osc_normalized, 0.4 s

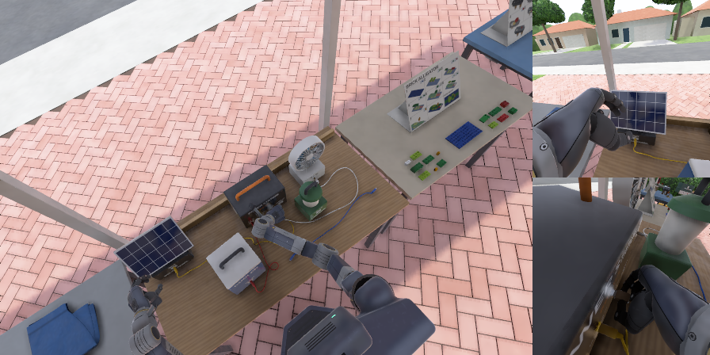R 655 -199 35, 42 -1 -91, -3 -100 0, 4, tips 15 35 105, 18 61 109, 6 45 63, -10 43 56, -22 42 51. L 578 363 371, 43 -41 -80, -87 -44 -25, 38, tips 15 -20 124, 24 -74 126, 6 -73 125, -10 -40 66, -21 -39 59. Base. Camera 107 25 1426, 46 -20 -87, -59 -80 -13

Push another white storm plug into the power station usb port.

[-0.003, -0.006, 0.013, 0.000, 0.000, 0.000, 1.00, 0.000, 0.000, 0.000, 0.000, 0.000, 0.000, 0.000, 0.000, 0.000, 0.000, 0.000, 0.000, 0.000, 0.000, 0.000, 0.000, 0.000, 0.000, 0.000, 0.000, 0.000, 0.21, 0.000, 0.000, 0.000, 0.000, 0.000, 0.000, 0.000, 0.000, 0.000, 0.000, 0.000, 0.000, 0.000, 0.000, 0.000, 0.000, 0.000, 0.000]
